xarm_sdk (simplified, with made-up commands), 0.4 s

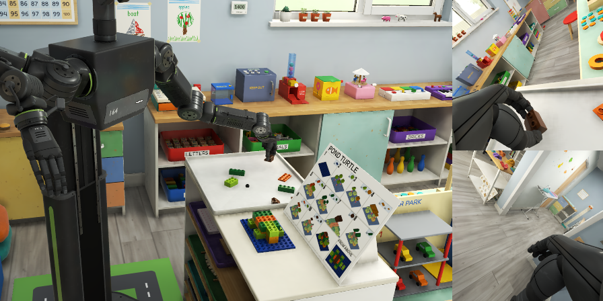R 277 -441 421, -1 0 -100, 92 -39 0, 81, tips 13 -10 103, 18 89 104, 3 90 105, -11 90 102, -24 88 86. L 307 700 59, 0 0 -100, 0 -100 0, 27, tips 13 -20 104, 20 -60 105, 5 -60 105, -8 -34 49, -18 -33 44. Base. Camera 1013 -1094 910, -42 82 -40, 88 47 5
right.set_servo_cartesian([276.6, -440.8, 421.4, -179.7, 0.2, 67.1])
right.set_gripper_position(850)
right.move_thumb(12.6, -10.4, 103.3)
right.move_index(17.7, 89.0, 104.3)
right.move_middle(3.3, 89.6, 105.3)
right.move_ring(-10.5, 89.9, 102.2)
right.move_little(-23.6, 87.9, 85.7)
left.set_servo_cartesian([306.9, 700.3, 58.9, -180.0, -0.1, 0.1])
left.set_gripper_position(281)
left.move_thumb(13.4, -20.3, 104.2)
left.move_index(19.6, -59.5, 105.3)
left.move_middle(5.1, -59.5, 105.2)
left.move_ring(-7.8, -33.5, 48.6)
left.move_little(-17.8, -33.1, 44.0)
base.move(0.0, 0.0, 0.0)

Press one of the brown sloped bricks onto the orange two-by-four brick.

right.set_servo_cartesian([276.8, -440.7, 421.4, -179.7, 0.2, 67.1])
right.move_thumb(12.5, -10.3, 103.3)
left.set_servo_cartesian([307.1, 695.0, 67.5, -180.1, 0.0, -2.6])
left.set_gripper_position(114)
left.move_thumb(16.3, -51.2, 91.7)
left.move_index(18.4, -43.4, 100.2)
left.move_middle(4.7, -45.0, 99.1)
left.move_ring(-8.4, -35.2, 47.1)
left.move_little(-17.7, -34.1, 43.2)
